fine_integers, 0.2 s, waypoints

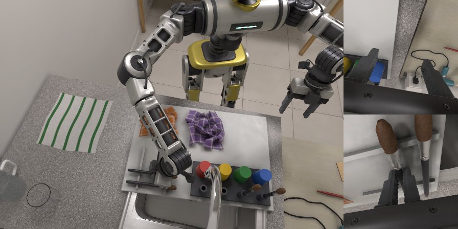R 520 -387 206, -10 -34 -94, 96 -29 0, 10. L 417 111 353, 24 -10 -97, 35 94 0, 72. Base. Camera 702 -379 1011, -45 10 -89, 16 99 3
52017,-38688,20639,23253,17253,-4160,1037,41652,11109,35285,5111,28348,-740,7160,0,0,0

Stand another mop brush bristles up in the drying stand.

51662,-39153,22140,23263,17267,-4152,667,41638,11110,35294,5110,28343,-739,7160,-10,0,-1
